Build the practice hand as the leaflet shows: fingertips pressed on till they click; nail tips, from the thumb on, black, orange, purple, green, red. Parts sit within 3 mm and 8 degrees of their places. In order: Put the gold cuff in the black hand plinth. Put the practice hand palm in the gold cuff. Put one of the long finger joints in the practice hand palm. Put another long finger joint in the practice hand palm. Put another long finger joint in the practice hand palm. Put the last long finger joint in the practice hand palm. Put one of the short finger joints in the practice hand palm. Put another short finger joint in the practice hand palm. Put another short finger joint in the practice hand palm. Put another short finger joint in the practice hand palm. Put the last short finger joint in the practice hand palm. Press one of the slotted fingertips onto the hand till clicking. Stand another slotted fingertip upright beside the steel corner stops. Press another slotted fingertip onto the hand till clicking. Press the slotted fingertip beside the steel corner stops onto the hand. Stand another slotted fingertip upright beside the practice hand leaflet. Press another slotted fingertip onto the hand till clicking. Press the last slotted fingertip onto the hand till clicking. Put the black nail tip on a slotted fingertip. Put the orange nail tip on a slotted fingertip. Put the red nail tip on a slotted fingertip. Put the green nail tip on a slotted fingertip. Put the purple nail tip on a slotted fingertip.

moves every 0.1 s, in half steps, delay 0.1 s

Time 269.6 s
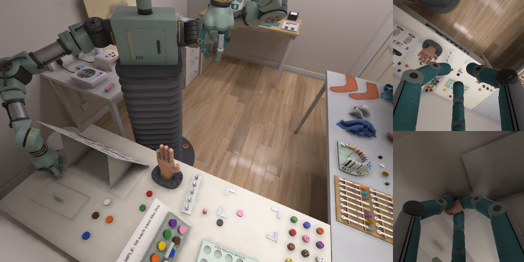C547 R350705368500600500597500526016t500482647i512507646m487508646e325612425 L520577407500600500576500565027t500522647i519489647m481489646e571547446

R502456501
R503462503
R502474501
hold
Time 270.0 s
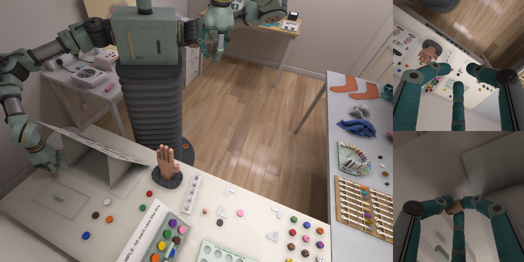C547 R350699368500600500597500526016t500482647i512507646m487508646e323609426 L520577407500600500576500565027t500522647i519489647m481489646e571547446

hold
hold
R500478503500494500500
R500456503500488500500
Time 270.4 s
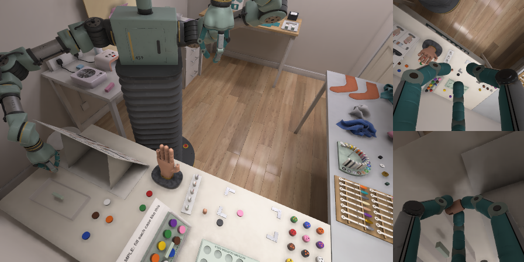C547 R350698368500600500597500526016t500482647i512507646m487508646e323608426 L520577407500600500576500565027t500522647i519489647m481489646e571547446

R500422503500474500500
R503394503500462500500
R502372501498448499500i496499498m506496497
R503362503498440499500
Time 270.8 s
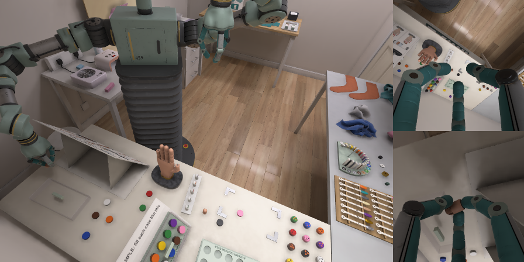C547 R350685368500600500592500540016t500482647i512507646m487508646e321603428 L520577407500600500576500565027t500522647i519489647m481489646e571547446

R500356503500432500500e487434512
R503356505500424500500e493432508 Le497500497
R505354507500418500500
R512356510500414500500
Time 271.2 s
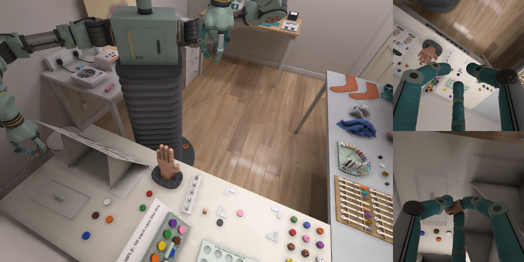C547 R350662368500600499570501572016t500482647i512507646m487509646e318593430 L520577407500600500576500565027t500522647i519489647m481489646e571547446

R521358518500410500500
R532366527498408499500
R550390540498408499500
R563420552500412500500
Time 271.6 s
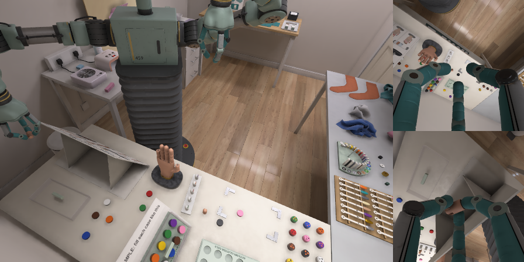C547 R354640371501600498526501597016t500482647i512507646m487509646e317583432 L520577407500600500576500565027t500522647i519489647m481489646e571547446

R580464564500410500500
R592504571501406498500
R599534572501402498500
R602550569501400498500
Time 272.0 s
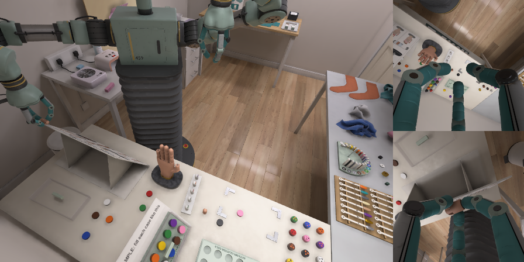C547 R367635381502600499475501597016t500482647i512507646m487509646e317579433 L520577407500600500576500565027t500522647i519489647m481489646e571547446

R605556565500400497500e525506458
R608558559500400497500
R612560551500400497500
R614560545501400498500
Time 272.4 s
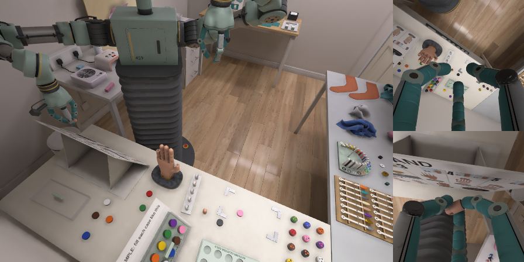C547 R384644391502600500426501568016t500482647i512507646m487509646e321580427 L520577407500600500576500565027t500522647i519489647m481489646e571547446

R618562538503400497500t501505498i497499499m506494497
R621562531503402497500
R624562522503402497500
R626562516500404497500
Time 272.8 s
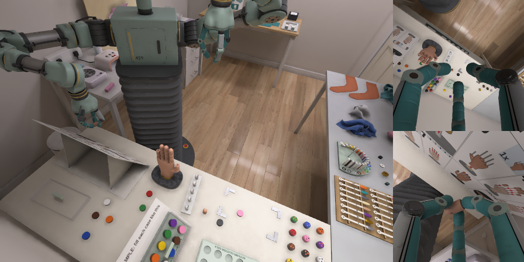C547 R403655397502600503402501517016t500482647i512507646m487508646e333583413 L520577407500600500576500565027t500522647i519489647m481489646e571547446

R625564508500406497500
R624568504500410497500
R615578501501414498500
R603592499501420498500
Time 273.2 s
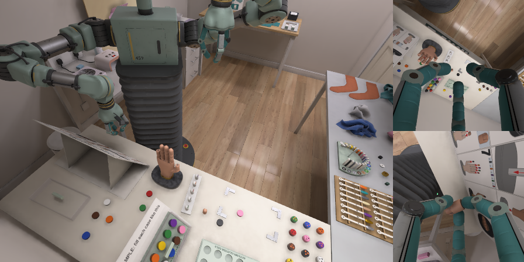C547 R424666398501600504406502465016t500482647i512507646m487508646e353587398 L520577407500600500576500565027t500522647i519489647m481489646e571547446

R587606501500424500500
R569616499498430499500 L497498503
R550622501498438499500
R531620501500446497500
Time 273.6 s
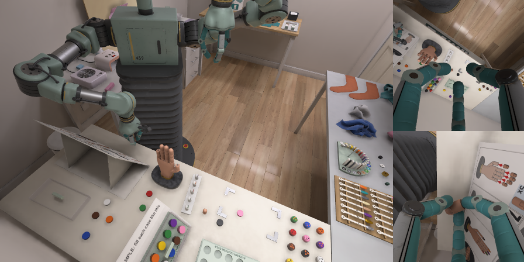C547 R438683397498600505429502429016t500482647i512507646m487508646e372596390 L521577407500600500576500565027t500522647i519489647m481489646e571547446

R517600502501460498500
R506572502500472500500
R500542503498484499500
R499518502498492499500
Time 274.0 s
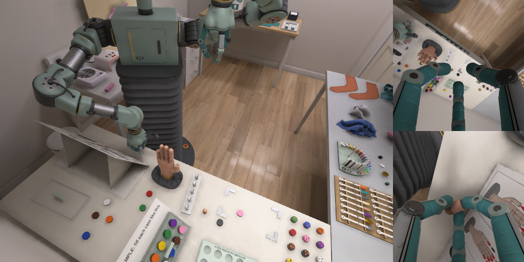C547 R441699397497600505447503415016t500482647i512507646m487508646e381606390 L520577407500600500576500565027t500522647i519489647m481489646e571547446

hold
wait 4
R496498502
hold
R496498502
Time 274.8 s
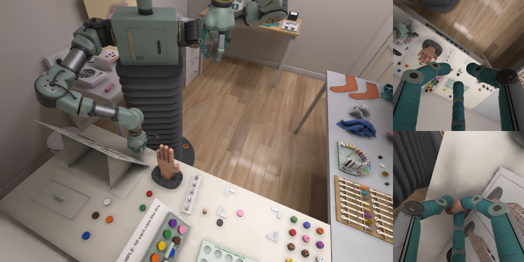C547 R441701397498600504449503414016t500482647i512507646m487508646e381608390 L521577407500600500576500565027t500522647i519489647m481489646e571547446

hold
hold
R497508503
R497518503
R497528503
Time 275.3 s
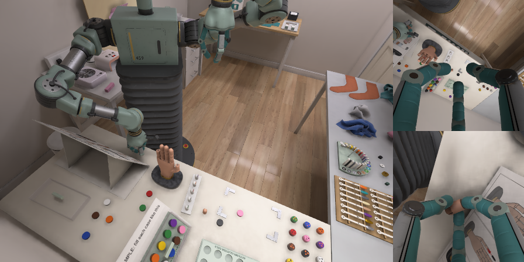C547 R441702397498600504449503414016t500482647i512507646m487508646e381608390 L521577407500600500576500565027t500522647i519489647m481489646e571547446

R497528503
R499524502
R499516502
R499510502
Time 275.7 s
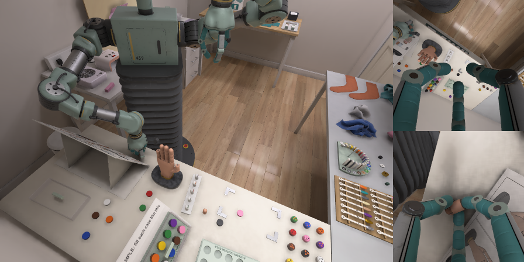C547 R441706397498600505449503414016t500482647i512507646m487508646e382611391 L520577407500600500576500565027t500522647i519489647m481489646e571547446

Rt500504499i498499499m505497498
Rt500501499i499500499m502499499
Rt500499500i501500500m499500500
Rt500498500i502501500m498501500
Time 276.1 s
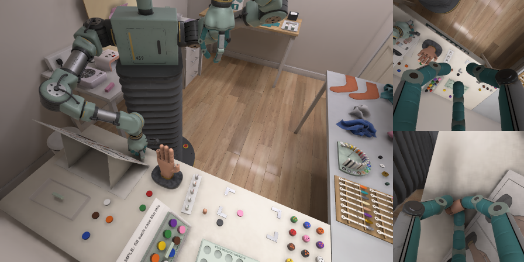C547 R441708397498600504449503414017t500482647i512507646m487509647e382612391 L521577407500600500576500565027t500522647i519489647m481489646e571547446

Rt500497500i503502500m497501500
Rt500496500i504503500m496502500
Rt500495500i506504501m494503500
Rt500498500i506503501m495502500
